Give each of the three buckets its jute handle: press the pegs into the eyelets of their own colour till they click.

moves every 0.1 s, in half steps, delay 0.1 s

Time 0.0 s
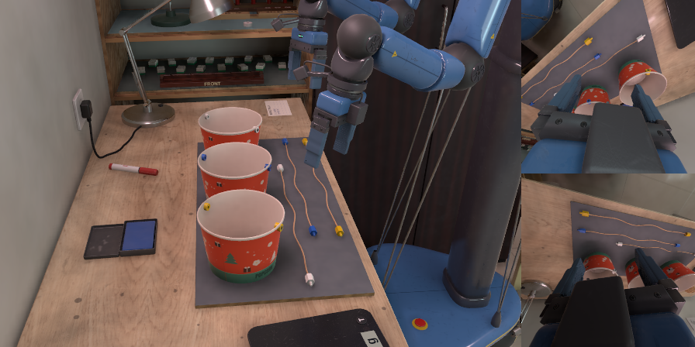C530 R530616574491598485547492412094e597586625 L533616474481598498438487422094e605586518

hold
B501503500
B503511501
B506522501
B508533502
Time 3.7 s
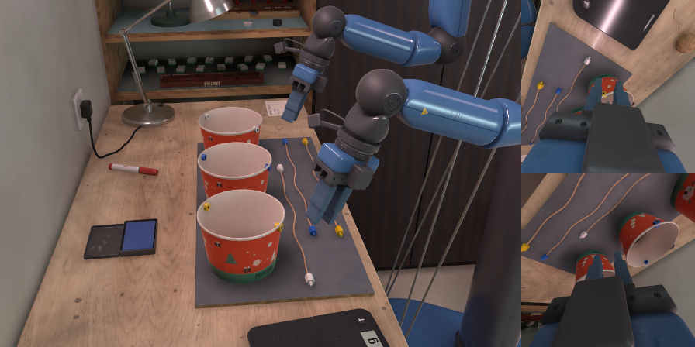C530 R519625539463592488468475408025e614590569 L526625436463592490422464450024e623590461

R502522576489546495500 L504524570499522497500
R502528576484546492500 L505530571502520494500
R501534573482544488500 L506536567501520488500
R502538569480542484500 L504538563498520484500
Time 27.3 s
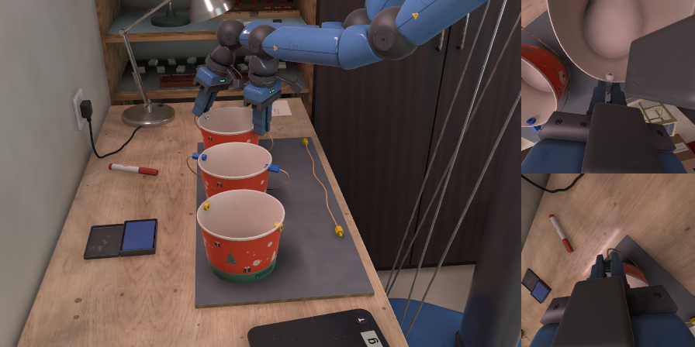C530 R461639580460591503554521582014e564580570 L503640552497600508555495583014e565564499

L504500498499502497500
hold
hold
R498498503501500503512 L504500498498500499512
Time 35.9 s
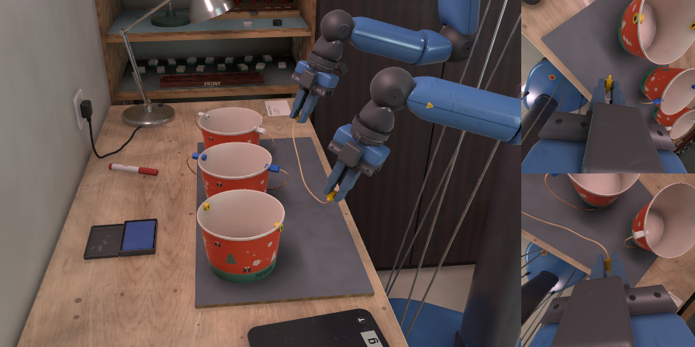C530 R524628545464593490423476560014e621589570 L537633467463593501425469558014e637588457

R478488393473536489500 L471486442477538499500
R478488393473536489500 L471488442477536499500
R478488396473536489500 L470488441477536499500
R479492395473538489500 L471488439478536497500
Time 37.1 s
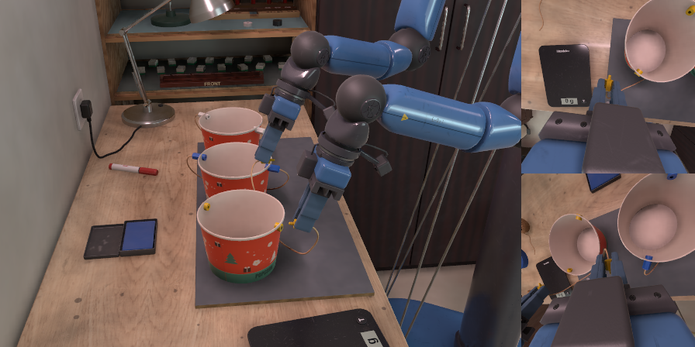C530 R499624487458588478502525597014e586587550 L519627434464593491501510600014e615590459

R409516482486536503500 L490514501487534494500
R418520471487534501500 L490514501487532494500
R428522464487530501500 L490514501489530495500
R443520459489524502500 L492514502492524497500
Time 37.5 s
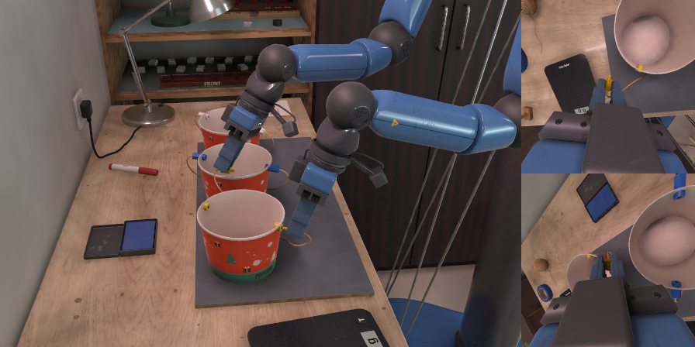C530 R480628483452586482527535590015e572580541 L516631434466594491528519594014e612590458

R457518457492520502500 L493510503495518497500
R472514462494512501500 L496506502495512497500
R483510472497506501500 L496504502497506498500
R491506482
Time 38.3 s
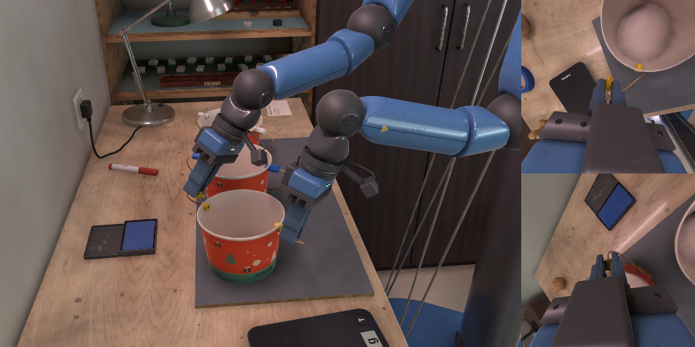C530 R468633471448584484541541582015e560569529 L514634435468594491544523587014e610590457

hold
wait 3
R496504502 L504504508
R491508506 L508508517
R487516508 L512516532
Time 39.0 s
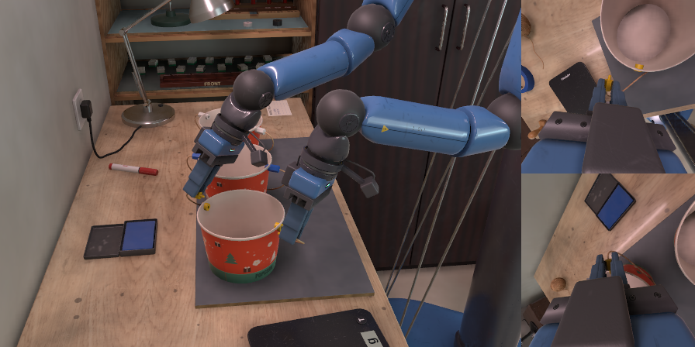C530 R468633471448584484541540582015e560569529 L514634435468594492544523587014e610590458

R487520508498502499500 L517522543500502500500
R492518504 L514520543
R503516499 L507514533
R508508496 L498508521
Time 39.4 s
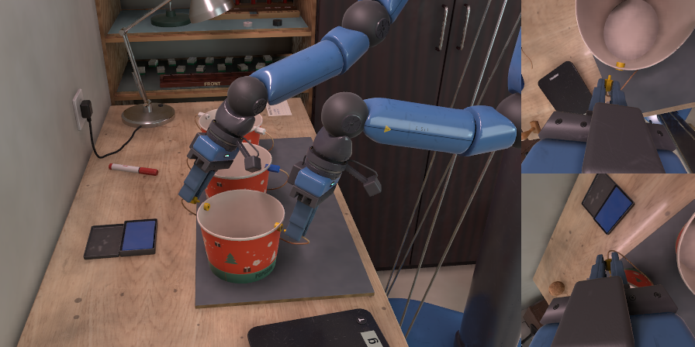C530 R466638472448584484542541581015e557566528 L517638443468594491544523587014e615590459

R509502494 L492504512
R511500495 L490500508
R511502495 L489498505
R511502495498500499500 L489498505501502503500
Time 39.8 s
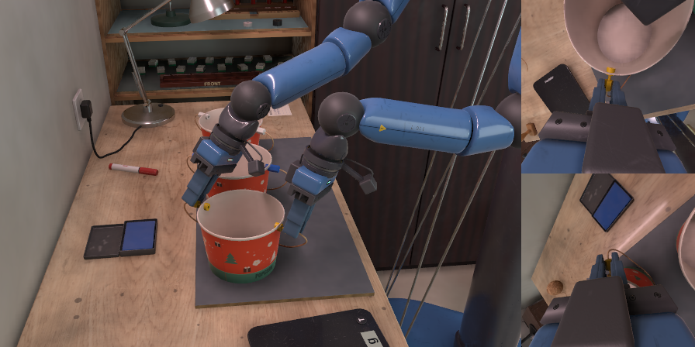C530 R467639471448584484541541581015e558567528 L516640447468594492544523587014e614590459

R516504494498498496500 L486498507502502504500
R520506492 L482496509504502505500
R522506488499498494500 L479496510
R523508487 L478496512503502507500
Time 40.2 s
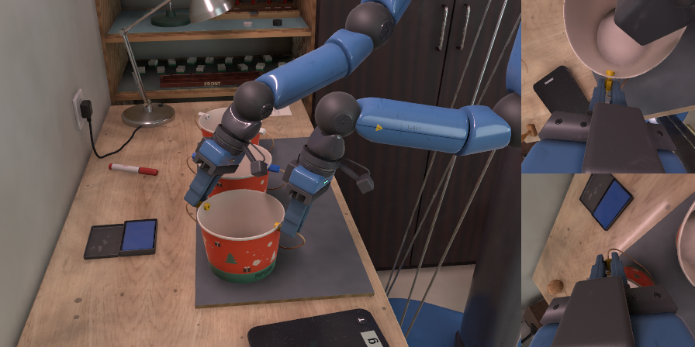C530 R468639471448584484542541581014e559568529 L515640447468594492545522587014e613590459

R519508489497496493500 L479496510
hold
hold
R513506492499498494500 L484496506
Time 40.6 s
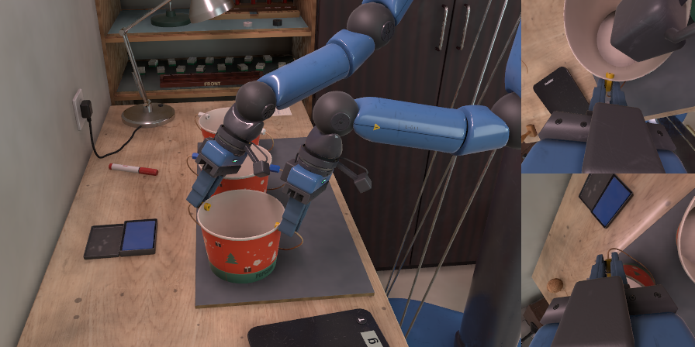C530 R470639470448584484541541581014e559568529 L514640448468594492544523587014e612590459

R512504493501498496500 L487496505
R507502497501500498500 L493498503501502503500
R503500499500500500500 L497498501
R500500500500500500500 L500500500500500500500
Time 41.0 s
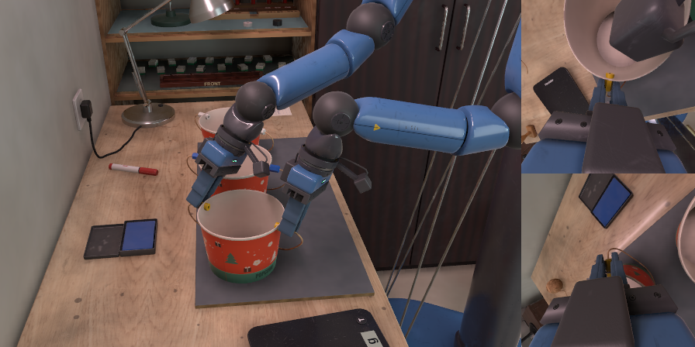C530 R469639470448584484542541581014e560568528 L514640448468594492545523587014e612590459

R497498501502500501500 L503500499
R496498502
hold
L504500498
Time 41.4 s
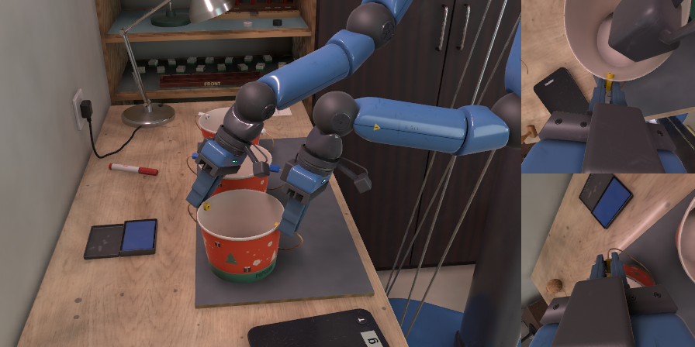C530 R469639470448584485541541581014e560568528 L514640448468594492544523587014e613590459

hold
R498498503500500500512 L504500498499500497512
hold
hold
hold
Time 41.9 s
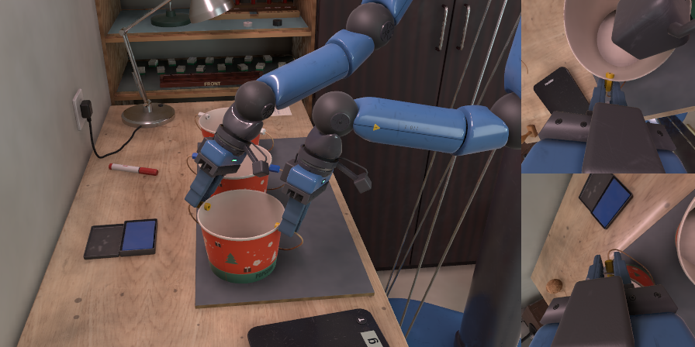C530 R469639471448584484542541581022e559568528 L514640447468595492545522587014e612590459

hold
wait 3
R502494501 L504494501
R503488502 L507486500
R508474506 L513472499
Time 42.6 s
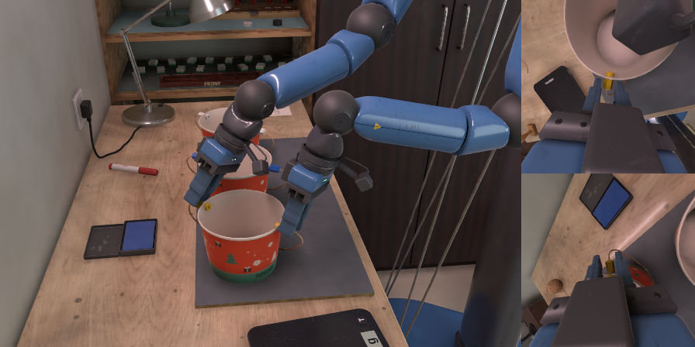C530 R469638471448584485542540581026e560568529 L515639447469595492545522587026e613590459

R512462511498500499540 L518460495499500502540
R522450517498500496540 L524448490499500502540
R532444524496498492540 L531442482501500503540
R545442533493498488540 L538440475499500504540
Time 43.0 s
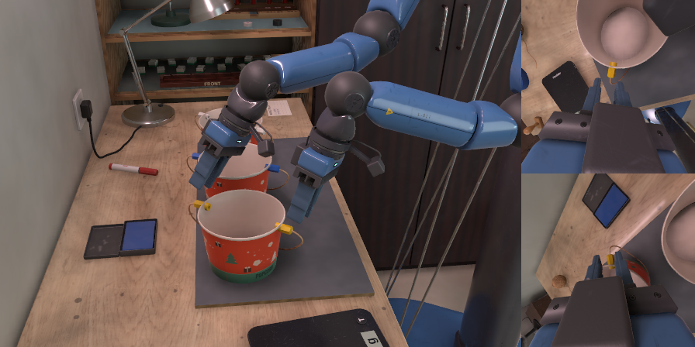C530 R472630473449585484542541581026e564573533 L519631446468594491545523586027e616590459

R554444538491496484540 L543442469498500506540
R554452538491496484540 L540452469498500506538
R547464534492498487540 L534464475
R533476522495498489528 L522476481498500503500
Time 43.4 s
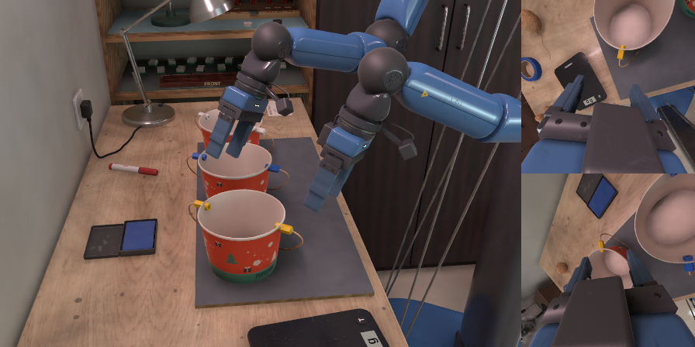C530 R484617482459588476544542579072e571580541 L528617439463593491544526586092e623590460

R518486512 L513486487
R506494506499500497500 L506494494
L501498498
R500502500
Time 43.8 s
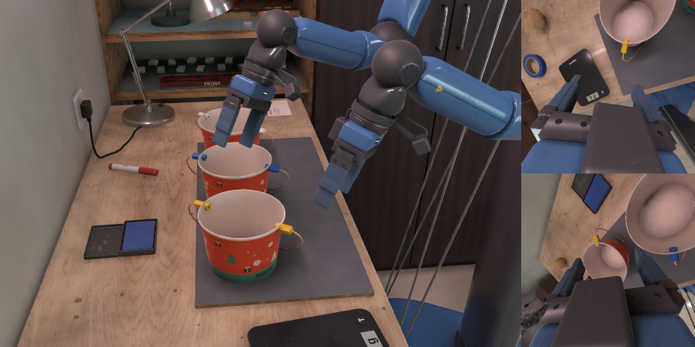C530 R488614484463589474545542579094e573581544 L531615437462592490543527586094e625590461

hold
hold
hold
hold
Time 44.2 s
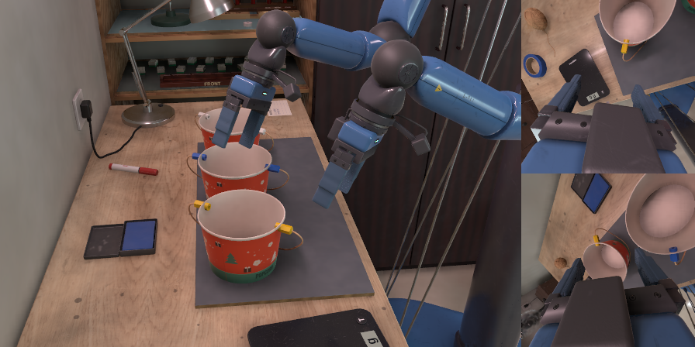C530 R488614484463589474545541579094e573581544 L531615437462592490543527586094e625590461

hold
hold
hold
hold
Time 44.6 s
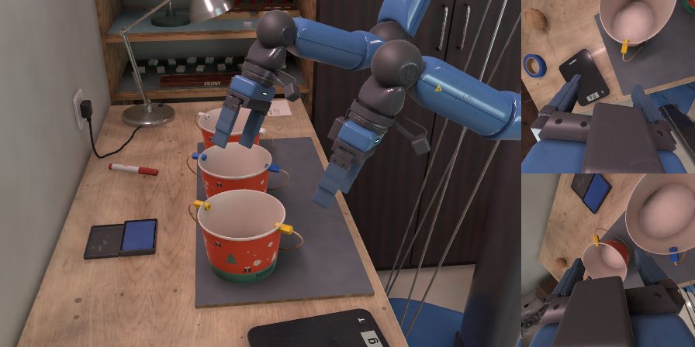C530 R488614484463589474545541579094e573581544 L531615437462592490543527586094e625590461

done
